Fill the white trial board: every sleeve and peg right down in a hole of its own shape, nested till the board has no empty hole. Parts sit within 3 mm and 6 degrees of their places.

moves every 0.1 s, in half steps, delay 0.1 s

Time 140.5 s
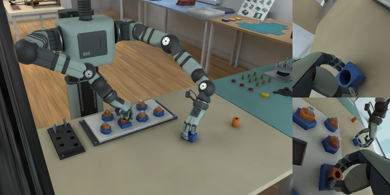C529 R474659488502600500600498490024t513520605i520556606m505557606r492535550e390577474 L542665472499600500558500582047t513490604i520431605m506431605r492466555e524592550

Ri500501500m500501500 Lt500490500i500510500m500511500
R497496501t500497500i500503500m500503500 Lt501489498i499505499m499504498r500500499
R497492501t500495500i500507500m500506500r500499502 Lt502474493i499510497m499509496r500500498
R497488501r500499503 L497496503t504463486i498515495m499514493
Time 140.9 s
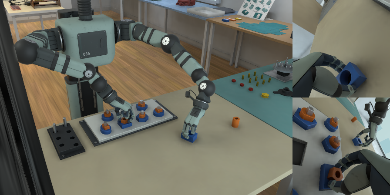C529 R474659488502600500600498490027t512519605i520558606m505559605r491536549e390577474 L542665472499600500558501581036t513486605i520438606m506438606r492466555e524592550

R497476501r500499504 L497480503t503466487r500500498
R491466500500496500500t500499500r500499504 L494458504498498499500t503464486i498520495m499519494r500500498
R470462499500490500500i499500500 L487434509498486499500t503465486r500500498
R446464498498484499500 L476420515499476497500r500500498e516398538
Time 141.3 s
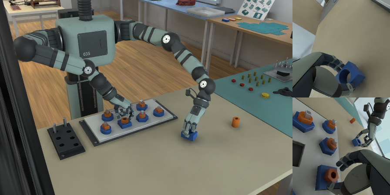C529 R474654488502600500600498491037t512514605i520564606m505564605r492534554e388574474 L542662472499600500558501582034t513483604i520437605m505437605r492466552e525588551

R425474495500482500500 L455426526499470497500
R416486493500480500500 L433444536499468497500m500519493r500500498
R407494491500478500500 L419464545499466497500
R401498491499476502500e400512512 L406482552499464497500r500499498
